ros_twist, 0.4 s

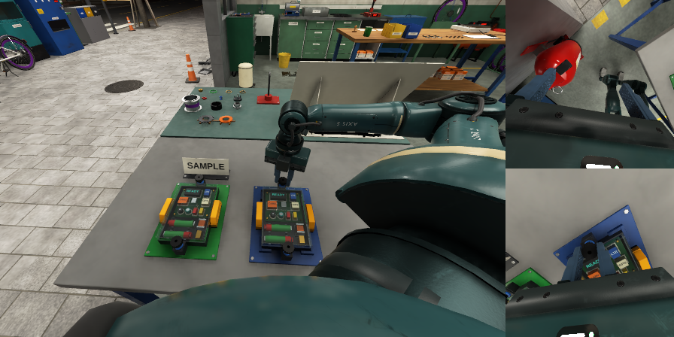R 349 -353 60, 0 0 -100, -86 -50 0, 25. L 421 416 237, 0 0 -100, 0 -100 0, 110. Base. Head -37 44. Camera 95 -49 480, 58 -43 -69, -60 -80 0

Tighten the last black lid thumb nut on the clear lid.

right_twist: {linear: {x: -0.003, y: 0.000, z: 0.000}, angular: {x: 0.00, y: 0.00, z: -2.24}}
right_gripper: {position: 0.000}
left_twist: {linear: {x: 0.000, y: 0.000, z: 0.000}, angular: {x: 0.00, y: 0.00, z: 0.00}}
left_gripper: {position: 0.110}
cmd_vel: {linear: {x: 0.000, y: 0.000}, angular: {z: 0.000}}
head: {pan: 0.00, tilt: 0.00}
